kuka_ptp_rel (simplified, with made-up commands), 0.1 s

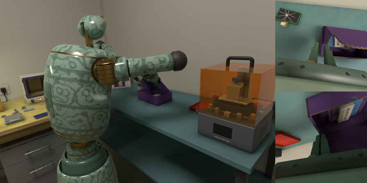R joints 110 31 -101 126 -164 103 71, 534 -88 125, 65 2 -76, 3 100 5, 2. L joints 128 36 -116 137 76 -91 132, 508 126 151, 69 -4 -72, -9 -100 -4, 16. Torso joints 196. Base. Camera -210 -938 435, 53 80 -28, 82 -57 -7

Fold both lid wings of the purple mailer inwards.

R: PTP_REL {A1 -0.03, A2 -0.14, A3 0.01, A4 -0.13, A5 0.00, A6 0.01, A7 0.00}
R: GRIP(0.0)
L: PTP_REL {A1 2.02, A2 2.88, A3 0.96, A4 -2.52, A5 7.25, A6 4.61, A7 -17.34}
